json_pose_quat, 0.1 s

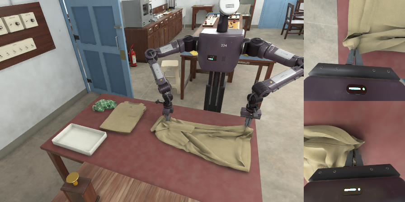R 408 -281 15, 7 1 -100, -100 -3 -7, 7. L 372 270 97, 1 0 -100, 7 -100 0, 4. Base. Camera 1441 125 932, -74 -38 -55, -41 91 -7
{"right": {"position": [0.408, -0.281, 0.015], "rotation": [0.026, -0.718, 0.695, -0.023], "gripper": 0.007}, "left": {"position": [0.372, 0.270, 0.097], "rotation": [0.001, -0.999, -0.036, -0.003], "gripper": 0.004}, "base": [0.000, 0.000, 0.000]}

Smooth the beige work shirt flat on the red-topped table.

{"right": {"position": [0.413, -0.282, 0.013], "rotation": [0.026, -0.717, 0.696, -0.023]}, "left": {"position": [0.373, 0.269, 0.098], "rotation": [0.002, -0.999, -0.036, -0.002], "gripper": 0.000}, "base": [0.000, 0.000, 0.001]}
